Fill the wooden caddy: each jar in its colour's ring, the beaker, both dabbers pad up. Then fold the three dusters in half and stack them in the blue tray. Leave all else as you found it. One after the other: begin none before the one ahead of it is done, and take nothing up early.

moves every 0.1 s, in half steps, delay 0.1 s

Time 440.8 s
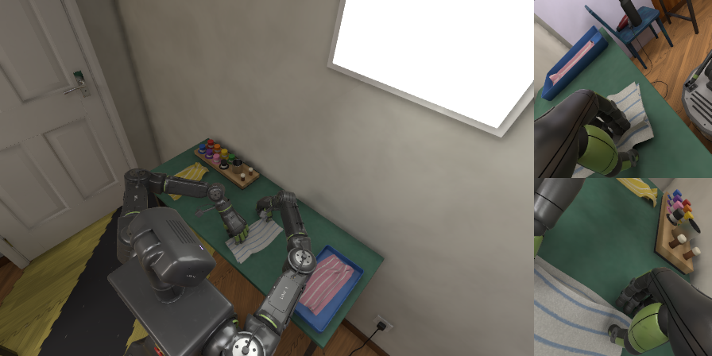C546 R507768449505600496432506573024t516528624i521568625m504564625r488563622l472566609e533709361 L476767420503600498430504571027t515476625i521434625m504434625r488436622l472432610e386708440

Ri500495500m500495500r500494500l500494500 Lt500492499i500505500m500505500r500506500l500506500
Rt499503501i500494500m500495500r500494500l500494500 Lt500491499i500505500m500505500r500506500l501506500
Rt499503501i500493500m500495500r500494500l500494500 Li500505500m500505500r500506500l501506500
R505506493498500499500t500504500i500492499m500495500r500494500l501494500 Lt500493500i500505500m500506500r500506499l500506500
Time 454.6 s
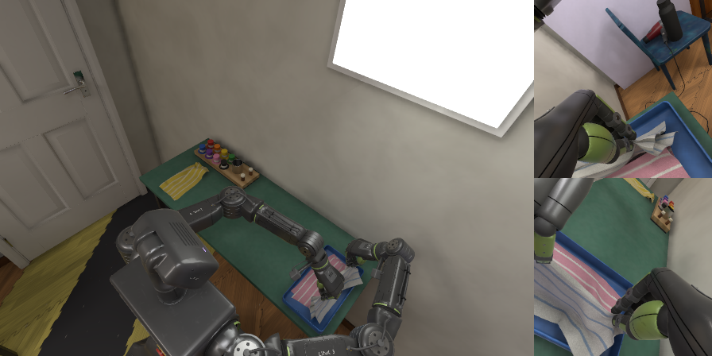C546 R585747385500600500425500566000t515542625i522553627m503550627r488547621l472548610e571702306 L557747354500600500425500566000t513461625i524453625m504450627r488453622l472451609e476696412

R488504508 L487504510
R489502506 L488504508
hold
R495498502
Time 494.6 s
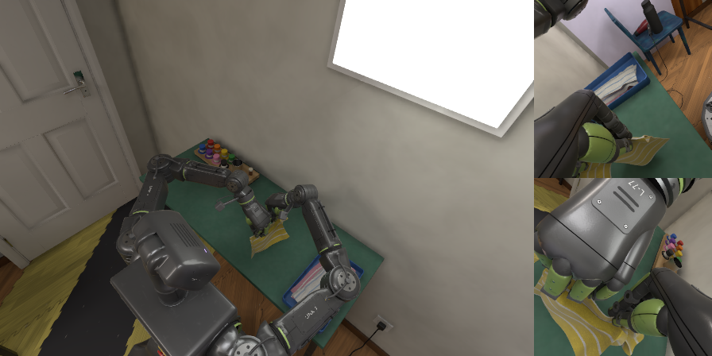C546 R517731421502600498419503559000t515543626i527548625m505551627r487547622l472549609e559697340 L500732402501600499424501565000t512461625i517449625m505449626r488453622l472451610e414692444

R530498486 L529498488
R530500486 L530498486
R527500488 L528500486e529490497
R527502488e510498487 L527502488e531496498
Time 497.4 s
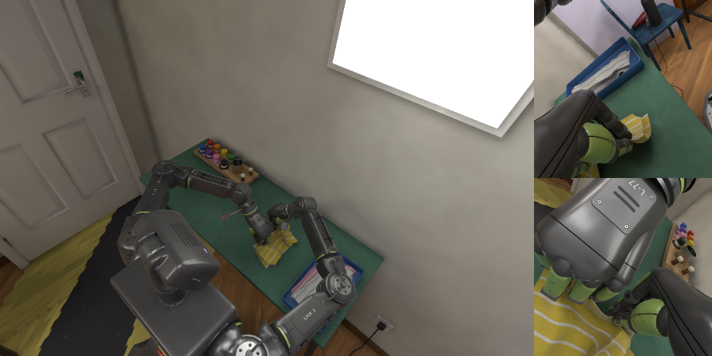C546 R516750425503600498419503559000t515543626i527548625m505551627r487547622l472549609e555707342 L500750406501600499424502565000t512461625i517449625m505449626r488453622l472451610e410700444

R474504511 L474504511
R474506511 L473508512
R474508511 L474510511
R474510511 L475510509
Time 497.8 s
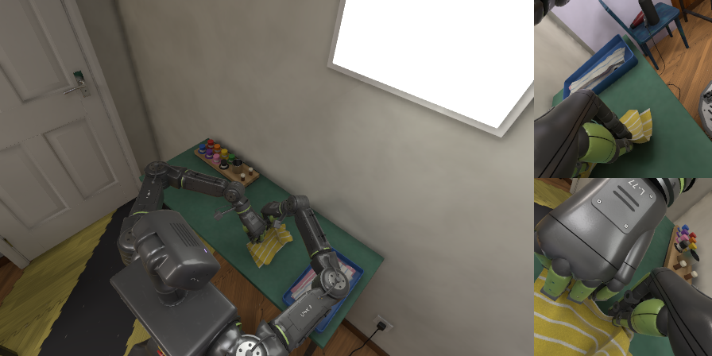C546 R510751428503600498419504559000t515543626i527548625m505551627r487547622l472549609e552707346 L494752409501600499424502565000t512461625i517449625m505449626r488453622l472451610e403701443

R475512509 L475510509
R476514510 L476512510
R476514510 L476514510
R476514510 L476516510
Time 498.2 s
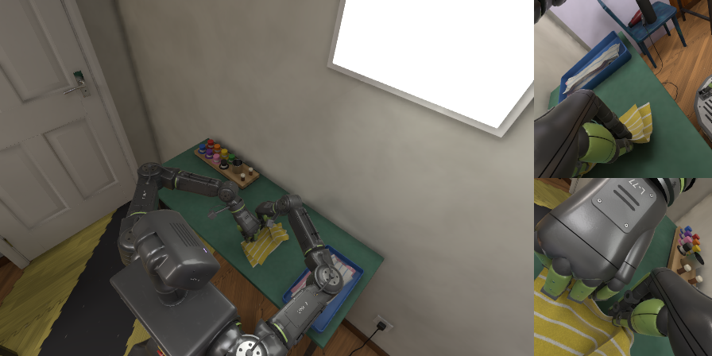C546 R504755430503600498419503559000t515543626i527548625m505551627r487547622l472549609e549709349 L489755411501600499424502565000t512461625i517449625m505449626r488453622l472451610e397702442

R479516509e486502513 L479516509
R482518507 L482518507
R484516506 L484518506e486500496
R485516505 L484516506
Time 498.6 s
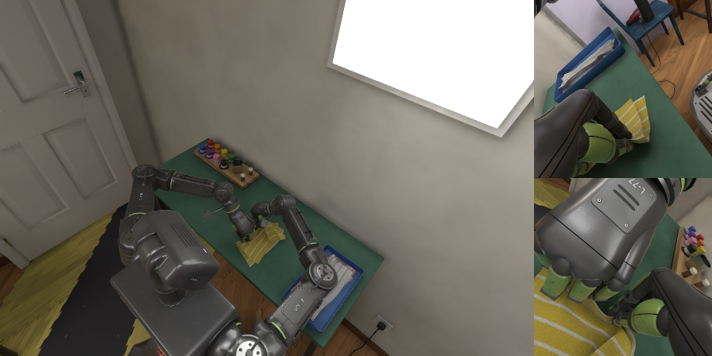C546 R500759433503600498419503559000t515543626i527548625m505551627r487547622l472549609e546710351 L484759413501600498424502565000t512461625i517449625m505449626r488453622l472451610e393703441

R488514503 L487514505
R490512504 L488514503
R490510504 L490512504
R492510503 L492510503
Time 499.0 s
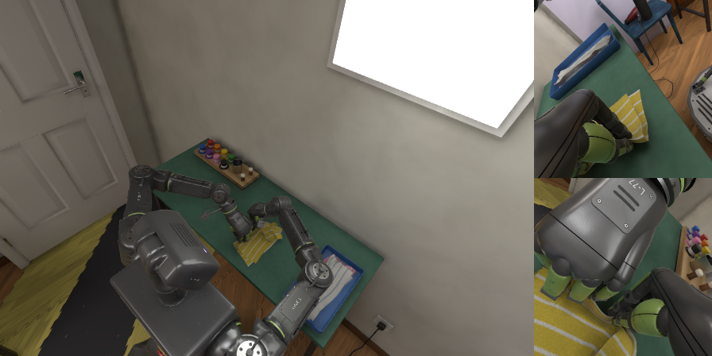C546 R497762434503600498419503558000t515543626i527548625m505551627r487547622l472549609e543712353 L481762415501600499424502565000t512461625i517449625m505449626r488453622l472451610e390704440

R493508501 L493508501
R496504498
R499500497
hold
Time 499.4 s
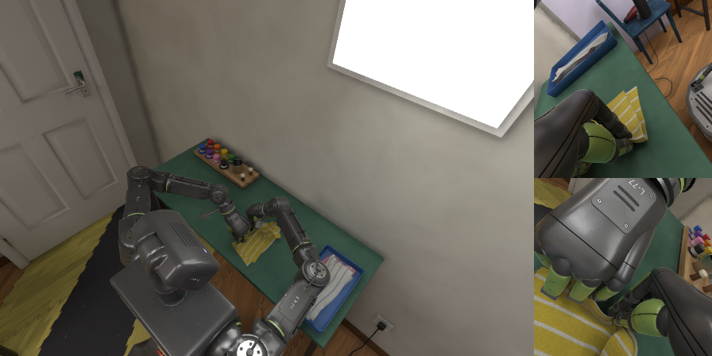C546 R496764435503600498419503559000t515543626i527548625m505551627r487547622l472549609e542713353 L480764416501600499424502565000t512461625i517449625m505449626r488453622l472451610e389704440

hold
hold
R498496499t502523491i493491496m500494496r500502500l500502501
R497496501t501506497i495501499m499505498r500508500l498508501
R496494500t501485499i496517501m499517499r500518501l498520501
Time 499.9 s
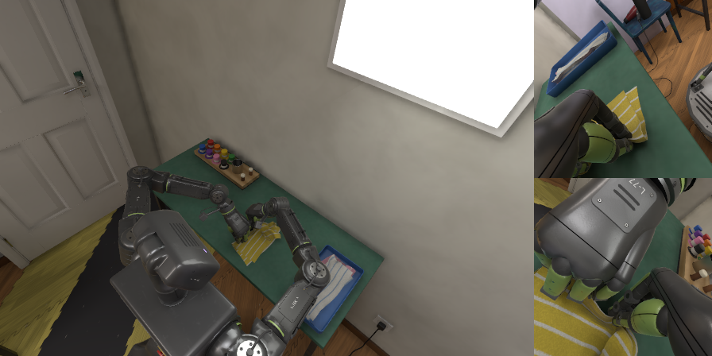C546 R496764435503600498419503559000t514543625i524549625m504552626r487548622l472551610e542713354 L480764416501600499424502565000t512461625i517449625m505449626r488453622l472451610e390704440

R496494500t503483499i498522500m500521500r500520501l500521500
Rt504477499i498522499m500515500r501513500l501514499
R497496501t500487500i499512499r500509499l501507499
R497496501r500506499l501504499
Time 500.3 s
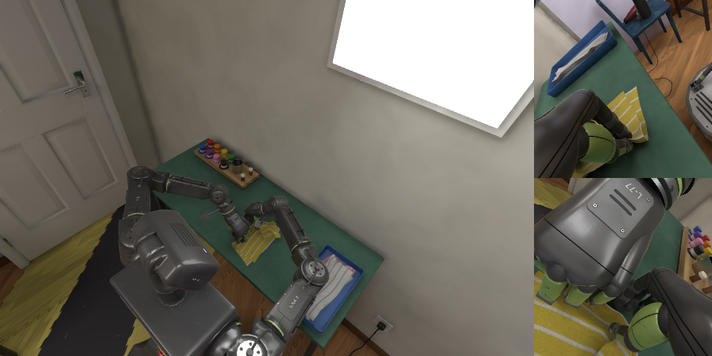C546 R495763436503600498419503559033t516524624i521571625m504572626r488568622l471571610e541712354 L480764416501600499424502565000t512461625i517449625m505449626r488453622l472451610e390704440

R497494501t499499500
R496494500
Re498488506
R496496500
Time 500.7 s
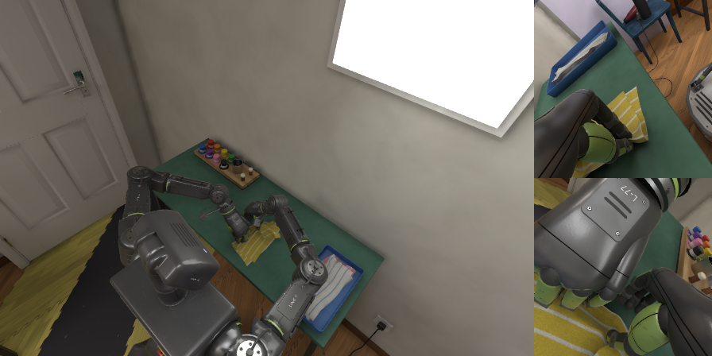C546 R494763436502600498419503559037t515521624i521573625m504573625r487573621l472575609e541711355 L480764416501600499424502565000t512461625i517449625m505449626r488453622l472451610e390704440

R497494501e498486506
R498488499e501484503
R501480498
R501472498 L501498498
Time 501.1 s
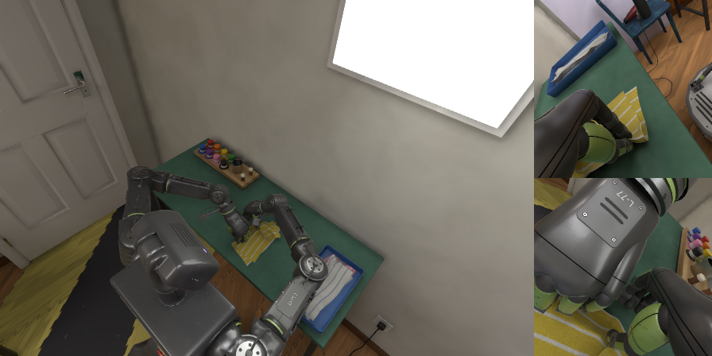C546 R494761437503600498419503559037t515521624i521573625m504573625r487573621l472575609e541708356 L480764416501600499424502565000t512461625i517449625m505449626r488453622l472451610e390704440

R501468498
R504466500
R509466499
R520468500
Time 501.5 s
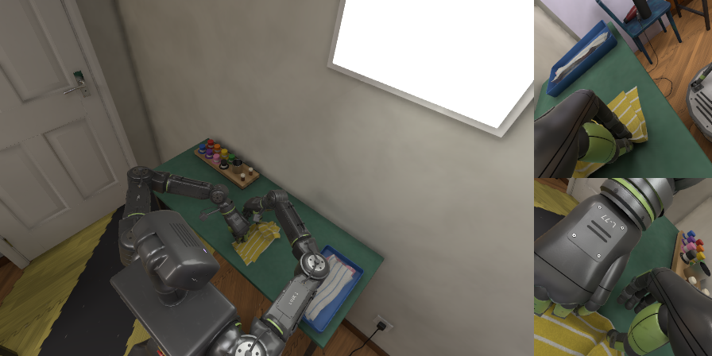C546 R494755437503600498419503559037t515521624i521573625m504573625r487573621l472575609e541705356 L480764416501600499424502565000t512461625i517449625m505449626r488453622l472451610e390704440

R532470502
R543476501
R551484498
R554488495
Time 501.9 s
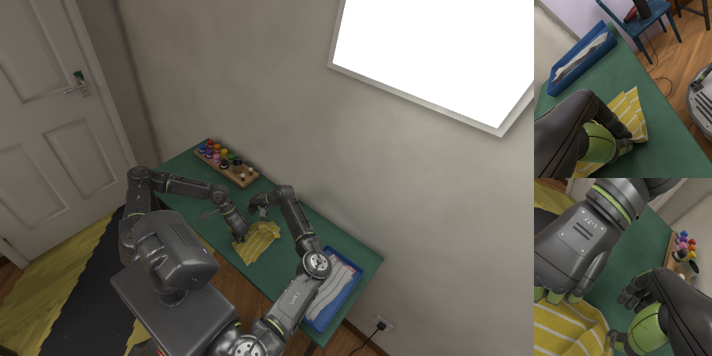C546 R502750438503600498419503559037t515521624i521573625m504573625r487573621l472575609e544703355 L480764416501600499424502565000t512461625i517449625m505449626r488453622l472451610e390704440

R552492496
R546496493
R538498492
R526498494
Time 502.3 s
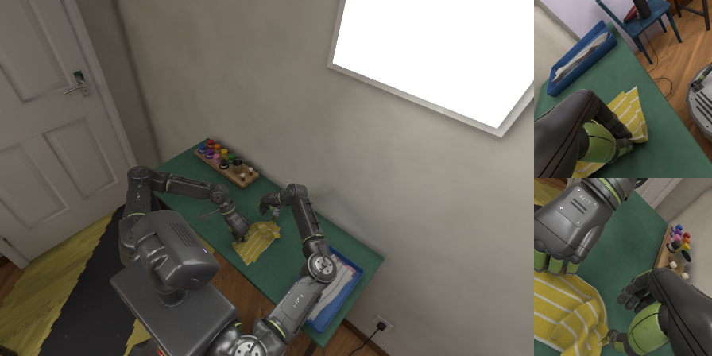C546 R513748437502600498419503559037t515521624i521573625m504573625r487573621l472575609e546703353 L480764416501600499424502565000t512461625i517449625m505449626r488453622l472451610e390704440

R518498494
hold
hold
hold
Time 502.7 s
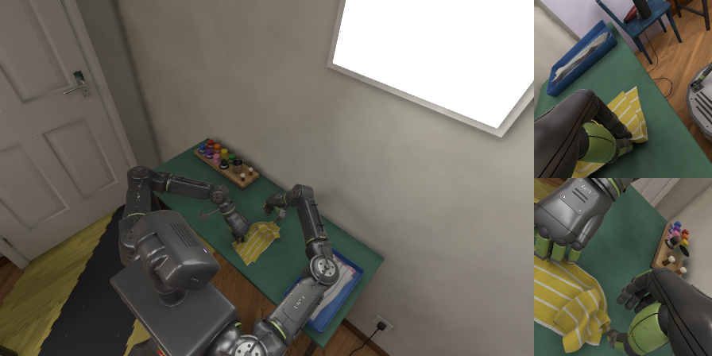C546 R516748437502600498419503559037t515521624i521573625m504573625r487573621l472575609e547703352 L480764416501600499424502565000t512461625i517449625m505449626r488453622l472451610e389704440

R499498497502500501500t500488500i500512500m500512500r500512500l500512500
R500498496503502503500t500476500i500524500m500520501r500519502l500522497
R500498496504502506500t501472500i500528500m500528501r500527501l499526493
R498498495504502506500t500478498m500523499r500523499l500517493
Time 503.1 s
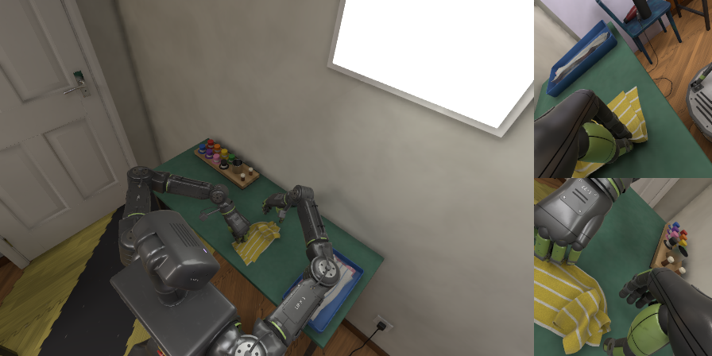C546 R515749437500600499420500559080t515499625i521596626m504593627r487592623l472596606e548704351 L480764416501600499424502565000t512461625i517449625m505449626r488453622l472451610e389704440

R498498495505502504500m500514499e508502490
R500500496505502504500i500504499e508502490
R500500496506502507500l500501500
R498500495506502507500
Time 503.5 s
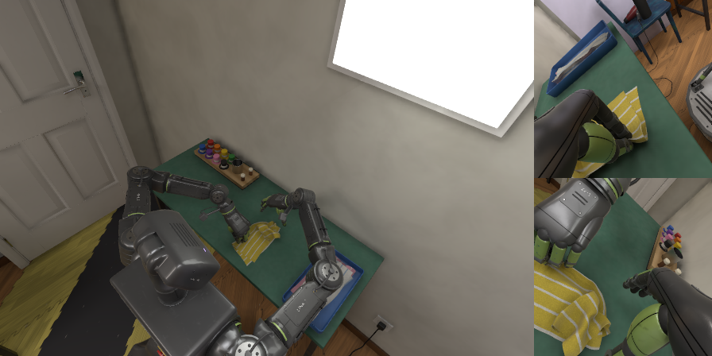C546 R515749436496600503420495560096t515488623i521606624m504606626r487606621l472604602e550705349 L480764416501600499424502565000t512461625i517449625m505449626r488453622l472451610e390704440

R498498495505502504500
R498498495505500504500
R497498497504500506500
R500500496504502506500
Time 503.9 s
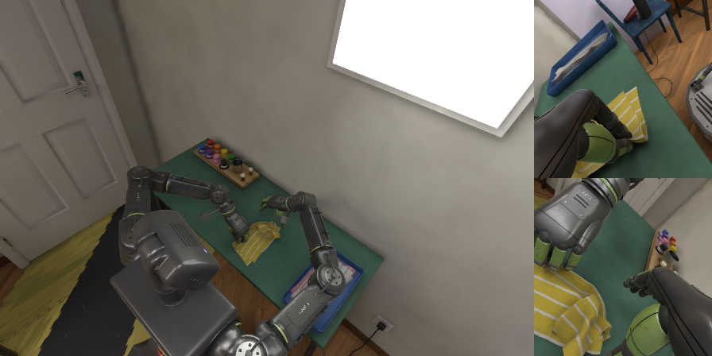C546 R514749436492599507421489561096t515488623i521606624m504606626r487606621l472604602e551707347 L480764416501600499424502565000t512461625i517449625m505449626r488453622l472451610e390704440

R500500496504502506500
R498500495504502506500
R498498495505502504500
R498500495505502504500
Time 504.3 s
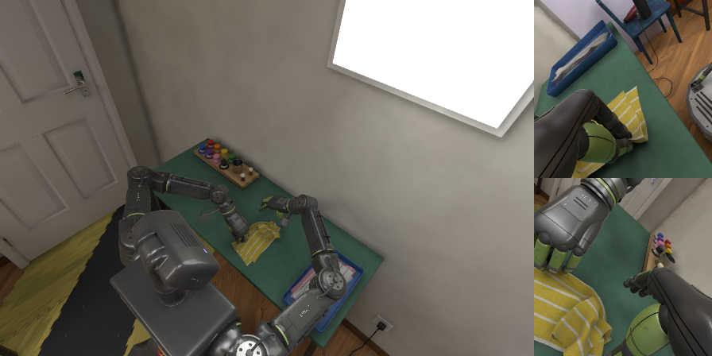C546 R514749436488599510423485562096t515488623i521606624m504606626r487606621l472604602e553710345 L480764416501600499424502565000t512461625i517449625m505449626r488453622l472451610e389704440

R498500495504502506500
R498500495506502507500
R500498496507502505500
R498498495505500504500
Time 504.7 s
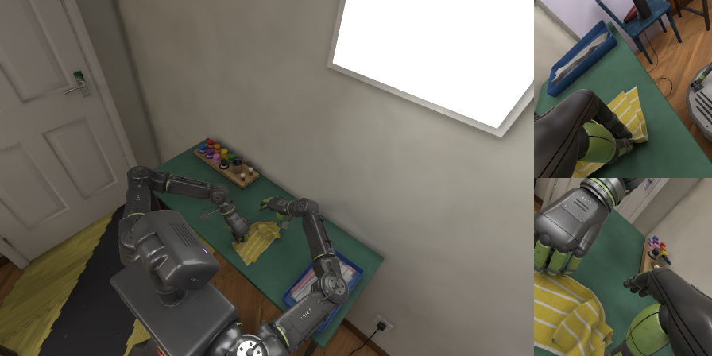C546 R513750436484598514424479562096t515488623i521606624m504606626r487606621l472604602e554712342 L480764416501600499424502565000t512461625i517449625m505449626r488453622l472451610e389704440

R498500495504500506500
R500500496504502506500
R500500496504502506500
R498500495504502506500
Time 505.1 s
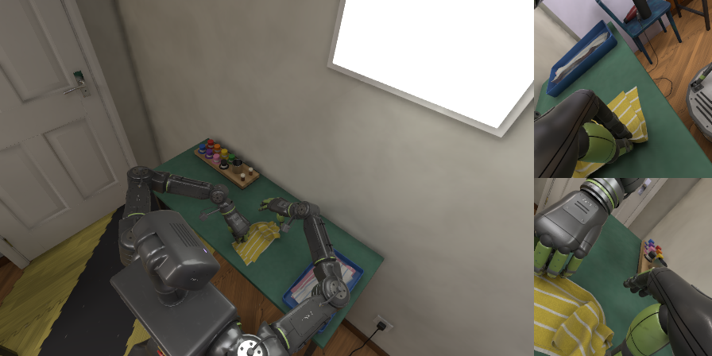C546 R513750435480597516426474562096t515488623i521606624m504606626r487606621l472604602e555714340 L480764416501600499424502565000t512461625i517449625m505449626r488453622l472451610e389704440

R498502495504502506500
R498502495505502504500
R498508495505502504500
R499516493
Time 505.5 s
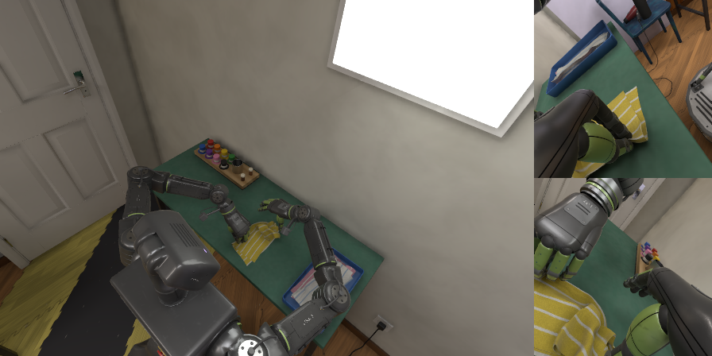C546 R512751435477595520428470562096t515488623i521606624m504606626r487606621l472604602e555717338 L480764416501600499424502565000t512461625i517449625m505449626r488453622l472451610e389704440

R500518494
R500516496
R500514496
R500512496
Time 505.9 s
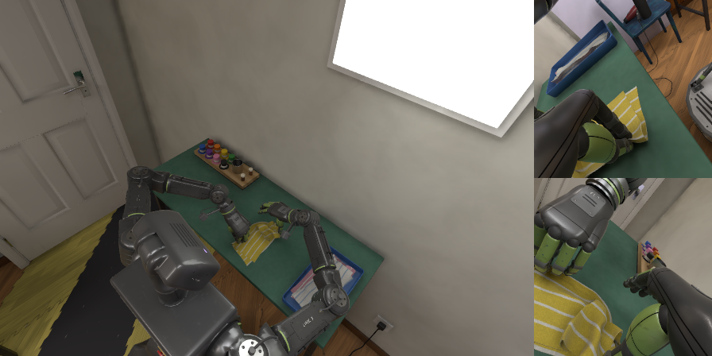C546 R512756434477595520428469562096t515488623i521606624m504606626r487606621l472604602e555720337 L480764416501600499424502565000t512461625i517449625m505449626r488453622l472451610e389704440

R500508494
R500506496
R500504496
hold
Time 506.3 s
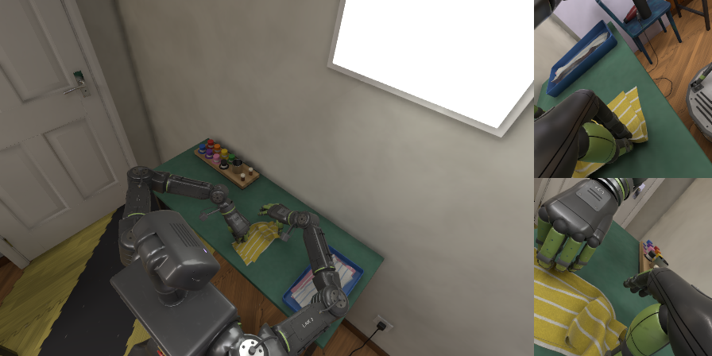C546 R512757434477595520428469562096t515488623i521606624m504606626r487606621l472604602e555721337 L480764416501600499424502565000t512461625i517449625m505449626r488453622l472451610e389704440

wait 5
R501500498
R501504498
R499508497
R499508497e499498502
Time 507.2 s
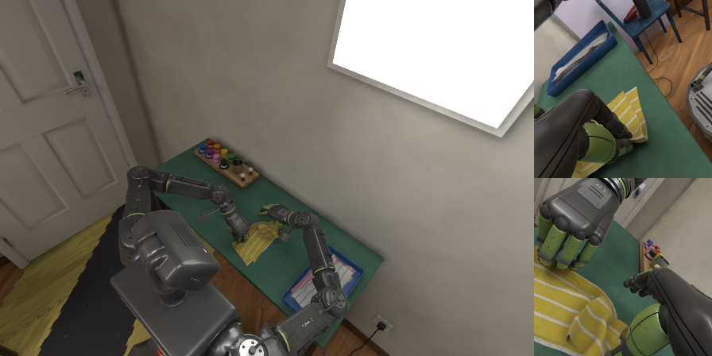C546 R512759434477595520428469562096t515488623i521606624m504606626r487606621l472604602e555722337 L480764416501600499424502565000t512461625i517449625m505449626r488453622l472451610e389704440

R499506497
R501504498
R501508498
R501508498
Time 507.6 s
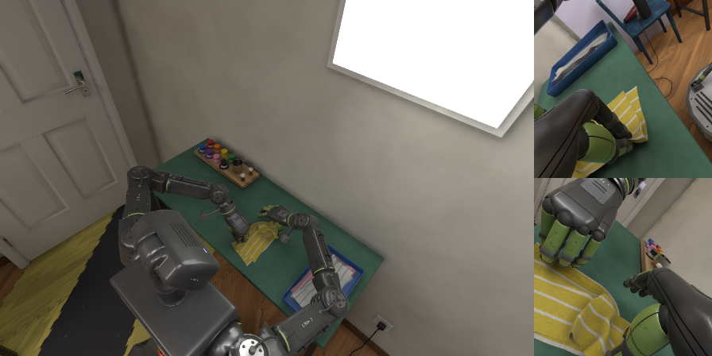C546 R512761434477595520428469562096t515488623i521606624m504606626r487606621l472604602e554722337 L480764416501600499424502565000t512461625i517449625m505449626r488453622l472451610e390704440

R499506497
R499504497
R499504497
R502504496
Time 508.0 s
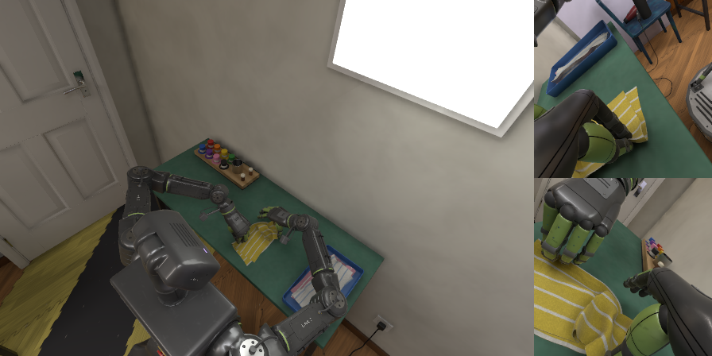C546 R512762434477595520428469562096t515488623i521606624m504606626r487606621l472604602e554723337 L480764416501600499424502565000t512461625i517449625m505449626r488453622l472451610e390704440

R502502496
hold
hold
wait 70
R499490497
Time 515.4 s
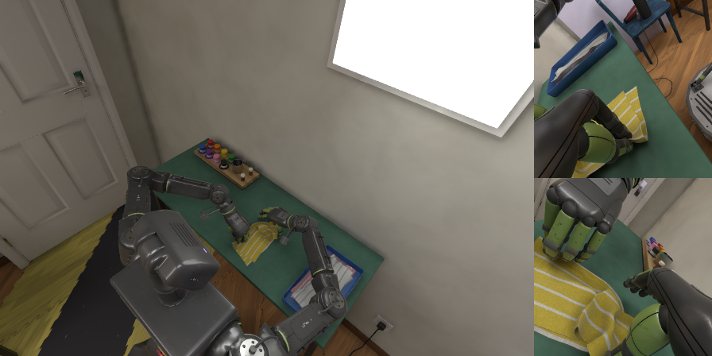C546 R512763434477595520428469562096t515488623i521606624m504606626r487606621l472604602e554723337 L480764416501600499424502565000t512461625i517449625m505449626r488453622l472451610e390704440

R499484497
R499480497
R499478497
R497478497
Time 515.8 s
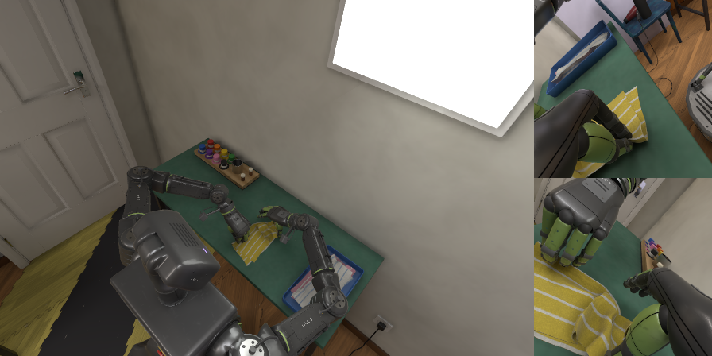C546 R512760434477595520428469562096t515488623i521606624m504606626r487606621l472604602e555722337 L480764416501600499424502565000t512461625i517449625m505449626r488453622l472451610e390704440

R493480495
R490488493
R490494493
R493502497
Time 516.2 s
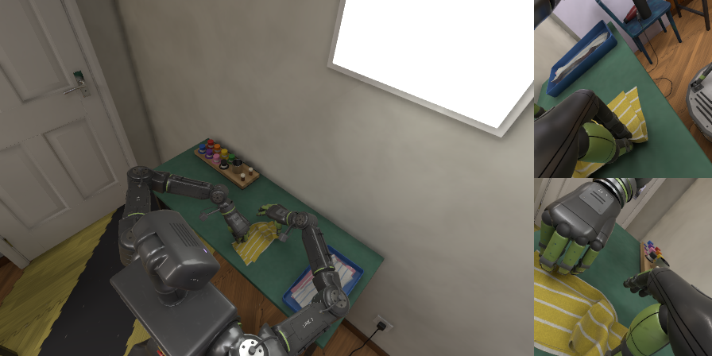C546 R510757433477595520428469562096t515488623i521606624m504606626r487606621l472604602e555721337 L480764416501600499424502565000t512461625i517449625m505449626r488453622l472451610e390704440

R496510498
R499514497
R499514497
R499512497
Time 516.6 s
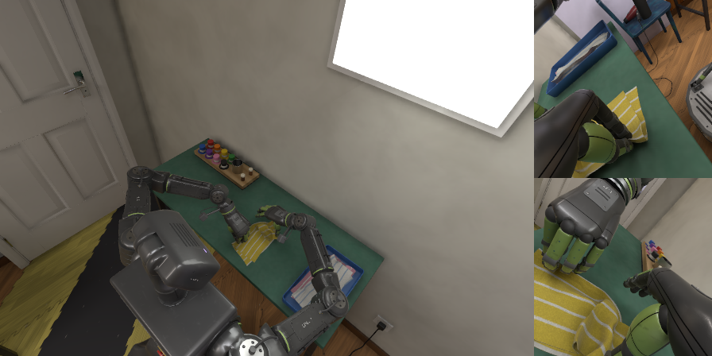C546 R510760433477595520428469562096t515488623i521606624m504606626r487606621l472604602e555722337 L480764416501600499424502565000t512461625i517449625m505449626r488453622l472451610e390704440

R499510497
R501510498
R501510498
R500506496
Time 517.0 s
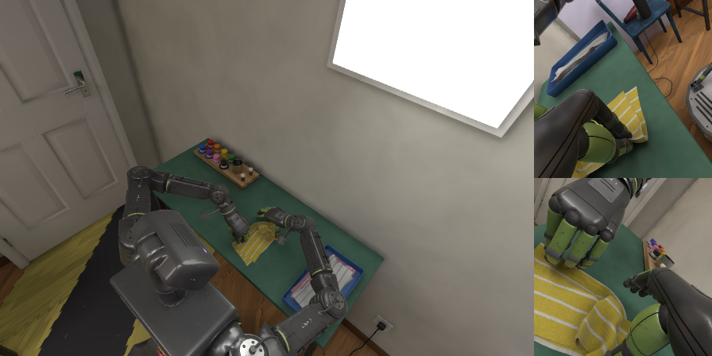C546 R510763433477595520428469562096t515488623i521606624m504606626r487606621l472604602e554724337 L480764416501600499424502565000t512461625i517449625m505449626r488453622l472451610e390704440

R500502496
R501500498
hold
hold
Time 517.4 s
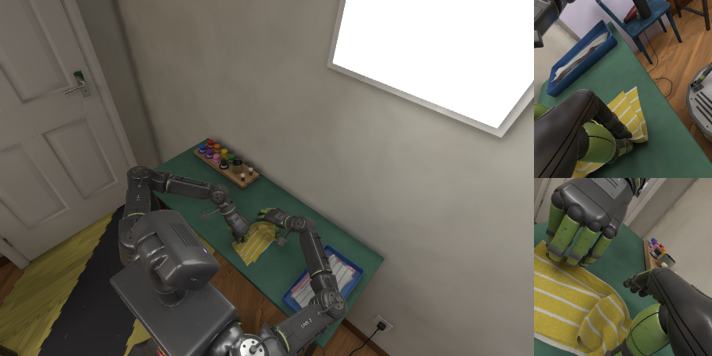C546 R509763433477595520428469562096t515488623i521606624m504606626r487606621l472604602e554724336 L480764416501600499424502565000t512461625i517449625m505449626r488453622l472451610e390704440

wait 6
R499500497
R499502497
R499504497
R498504499
hold
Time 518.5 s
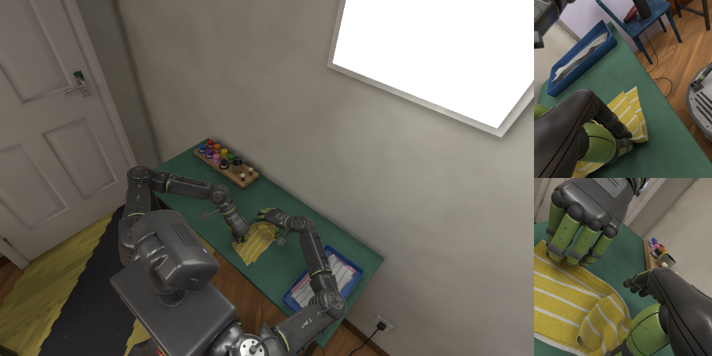C546 R509764433477595520428469562096t515488623i521606624m504606626r487606621l472604602e553724337 L480764416501600499424502565000t512461625i517449625m505449626r488453622l472451610e390704440

Rt501500500
hold
Rt501501500
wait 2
Rt500502500
Rt500503501
Rt501504501
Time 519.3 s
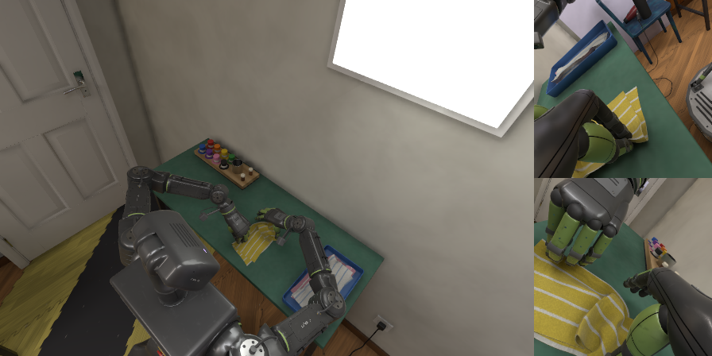C546 R509764433477595520428470562096t515487622i521606624m504606626r487606621l472604602e553724337 L480764416501600499424502565000t512461625i517449625m505449626r488453622l472451610e390704440

Rt501505501
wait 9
Rt500503501
hold
hold
Rt500503501
hold
hold
hold
hold
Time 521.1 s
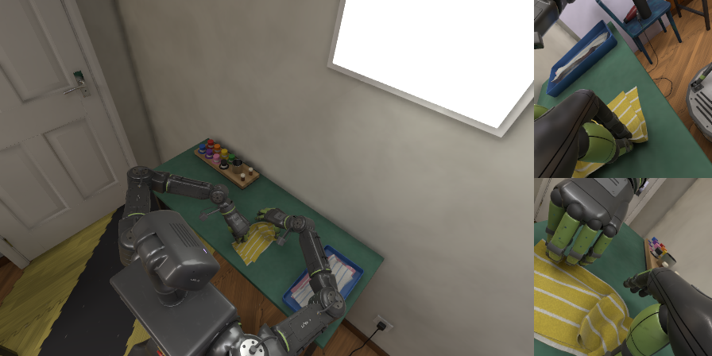C546 R509764433477595520428470562096t515490623i521606624m504606626r487606621l472604602e553724337 L480764416501600499424502565000t512461625i517449625m505449626r488453622l472451610e390704440

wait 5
Rt500502500
hold
hold
hold
R499502497
R501502498
R503502499
R504502502
R506502502t499502501
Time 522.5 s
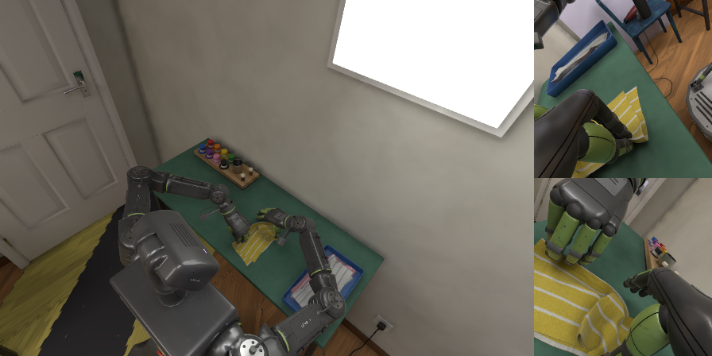C546 R510764433477595520428470562096t517490623i521606624m504606626r487606621l472604602e553724337 L480764416501600499424502565000t512461625i517449625m505449626r488453622l472451610e390704440

R507502503
R511502505t497502501
R513504505t495502500
R512504507
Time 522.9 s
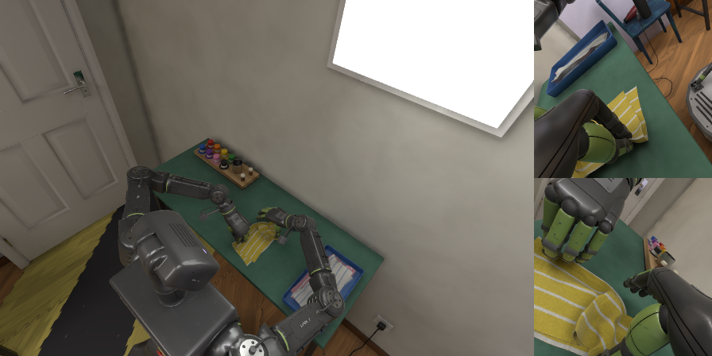C546 R511764435477595519428470563096t519492624i521606624m504606626r487606621l472604602e552724338 L480764416501600499424502565000t512461625i517449625m505449626r488453622l472451610e390704440

R514502508t494501499
R516502509t493500499
R516502509
R514502508t495500500
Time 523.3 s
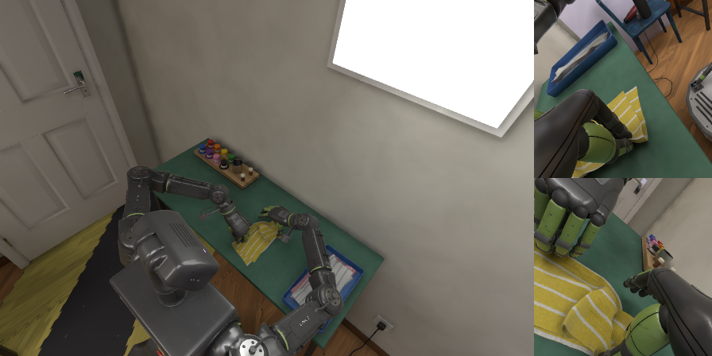C546 R514764437477595519428470563096t517493623i521606624m504606626r487607621l472604602e551724340 L480764416501600499424502565000t512461625i517449625m505449626r488453622l472451610e390704440

R513502510
R512502512t494500500
R512502512
R513502510
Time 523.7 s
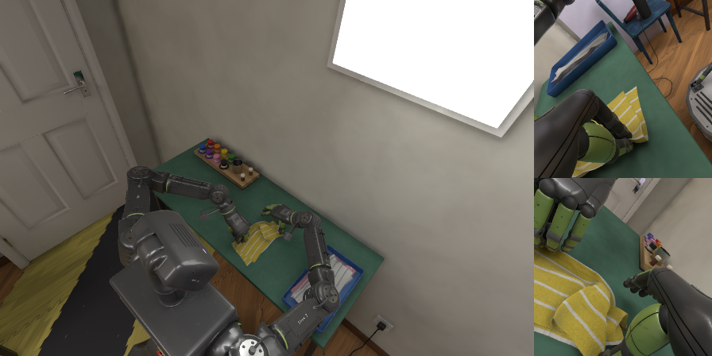C546 R516764439477595519428470563096t517493623i521606624m504606626r487607621l472604602e549723343 L480764416501600499424502565000t512461625i517449625m505449626r488453622l472451610e390704440

R513502510
R513502510
R513502510t494499499
R512502512
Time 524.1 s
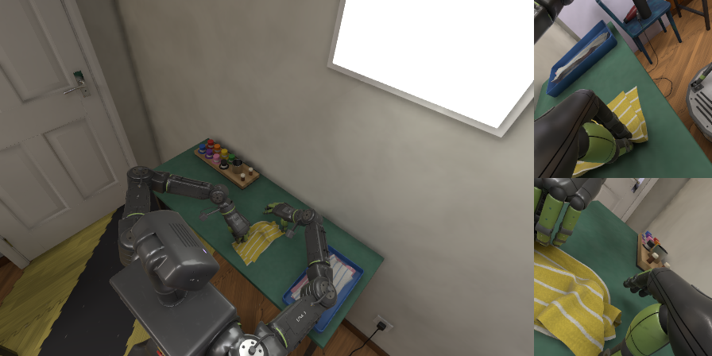C546 R519764442477595519428470563096t516494624i521606624m504606626r487607621l472604602e547722345 L480764416501600499424502565000t512461625i517449625m505449626r488453622l472451610e390704440

R513502510t494499499
R513502510t494500500
R511502509
R510502507
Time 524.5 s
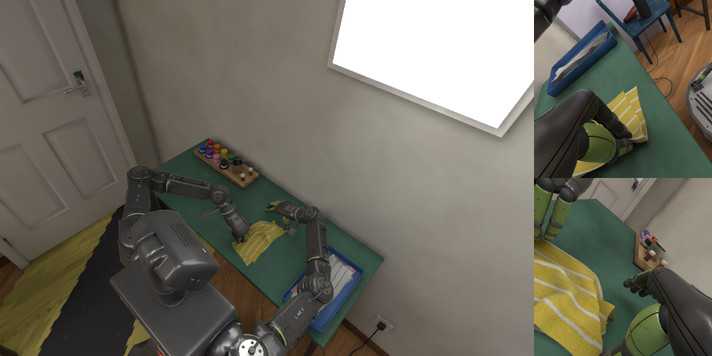C546 R521764444477595519428470563096t516494623i521606624m504606626r487607621l472604602e544721348 L480764416501600499424502565000t512461625i517449625m505449626r488453622l472451610e390704440

R508502506t494499499
R508502506
R509502504t495499499
R507502503
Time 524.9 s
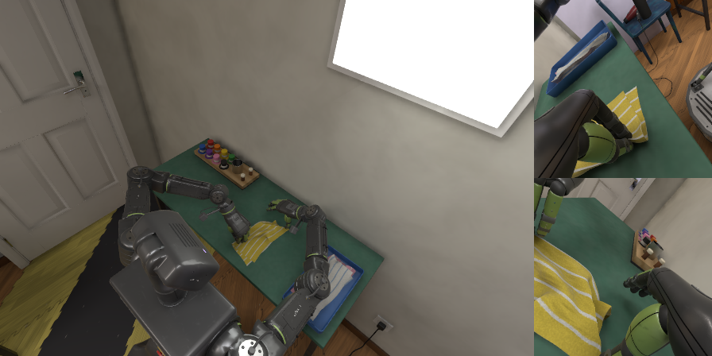C546 R522764446477595519428470563096t515493623i521606624m504606626r487607621l472604602e543720350 L480764416501600499424502565000t512461625i517449625m505449626r488453622l472451610e390704440

R506502502
R506502500
R504502500
Rt496500500
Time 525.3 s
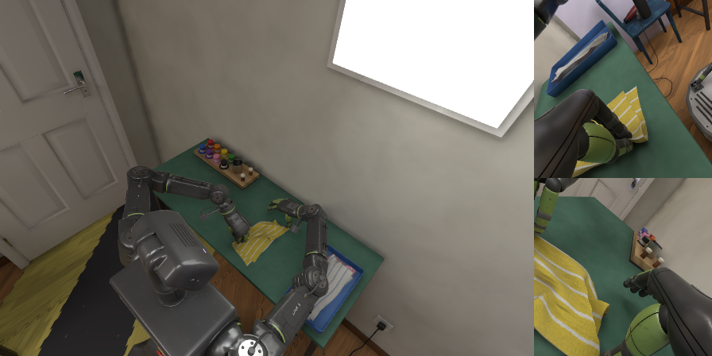C546 R523764447477595519428470563096t515493623i521606624m504606626r487607621l472604602e542719352 L480764416501600499424502565000t512461625i517449625m505449626r488453622l472451610e390704440

hold
hold
Rt495499499
hold
hold
Rt496500500
hold
Rt496500500
hold
hold
Rt497499499
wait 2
